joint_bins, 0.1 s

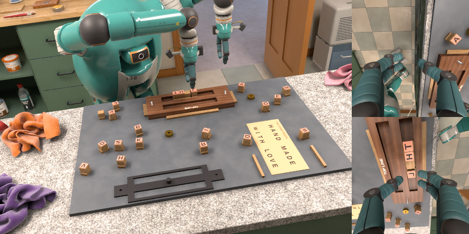R joints 137 37 -90 95 113 -81 -64, 442 45 956, 0 0 -100, -84 54 0, 30, tips 0 -24 145, 12 23 146, -12 23 147. L joints 135 91 -95 127 -69 84 28, 399 245 963, 0 0 -100, 84 -55 0, 31, tips 0 25 146, 12 -24 147, -12 -23 147. Torso joints 392. Base. Camera 1311 -607 1605, -67 44 -60, 60 80 -9

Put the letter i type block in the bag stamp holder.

128 128 128 129 128 128 128 61 128 128 128 128 128 128 128 128 128 128 128 128 128 128 128 128 63 128 128 128 128 128 128 128 128 128 128 131 136 122
